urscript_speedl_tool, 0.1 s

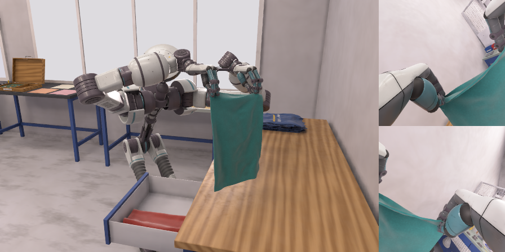R 105 283 1320, 30 83 -48, 45 -56 -69, 0, tips 20 46 154, 30 66 156, 5 65 155. L 302 304 1449, 31 82 -48, -44 57 69, 0, tips 19 -53 150, 25 -69 154, 6 -62 151. Base. Camera 1587, 0 31 95, 100 0 0

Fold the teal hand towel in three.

speedl(in_tool([0.040, -0.040, -0.101, -0.15, 0.05, -0.10]), a=5) # right
rq_move(255) # right
set_thumb([0.000, 0.000, 0.000]) # right
set_index([0.000, 0.000, 0.000]) # right
set_middle([0.000, 0.000, 0.000]) # right
speedl(in_tool([-0.035, 0.079, -0.129, 0.11, -0.06, -0.19]), a=5) # left
rq_move(255) # left
set_thumb([0.000, 0.000, 0.000]) # left
set_index([0.000, 0.000, 0.000]) # left
set_middle([0.000, 0.000, 0.000]) # left
set_base([0.000, 0.000, 0.00])
